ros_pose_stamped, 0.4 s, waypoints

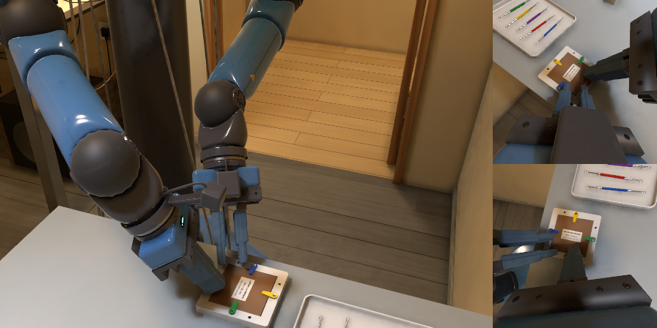R 503 23 29, 9 49 -87, 98 -19 0, 0. L 462 59 30, 71 -7 -70, -10 -99 0, 19. Base. Camera 985 -42 545, -81 19 -56, 23 97 0
right_pose: {position: {x: 0.5028, y: 0.0232, z: 0.0294}, orientation: {x: -0.745, y: -0.614, z: -0.200, w: 0.165}}
right_gripper: {position: 0.0000}
left_pose: {position: {x: 0.4618, y: 0.0595, z: 0.0300}, orientation: {x: 0.922, y: -0.048, z: 0.384, w: 0.020}}
left_gripper: {position: 0.0187}
base: {forward: 0.0000, left: 0.0000, turn_left: 0.000}

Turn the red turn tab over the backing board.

right_pose: {position: {x: 0.5052, y: 0.0323, z: 0.0271}, orientation: {x: -0.745, y: -0.614, z: -0.199, w: 0.166}}
left_pose: {position: {x: 0.4608, y: 0.0612, z: 0.0210}, orientation: {x: 0.925, y: -0.047, z: 0.375, w: 0.019}}
base: {forward: 0.0002, left: 0.0002, turn_left: 0.000}
